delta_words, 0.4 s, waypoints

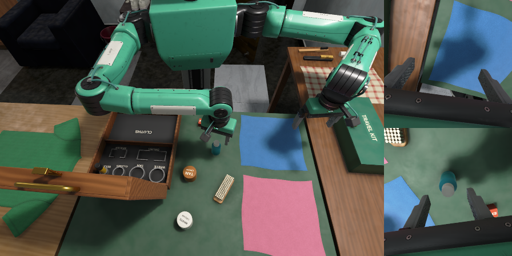R 53 668 394, 0 100 0, -93 0 36, 63. L 385 616 409, 0 100 1, -100 0 -3, 110. Base. Camera 767, -5 83 56, 100 6 0

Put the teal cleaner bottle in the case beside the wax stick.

R left 1 down 58 near 3 tipaway 0 L right 0 B500500500
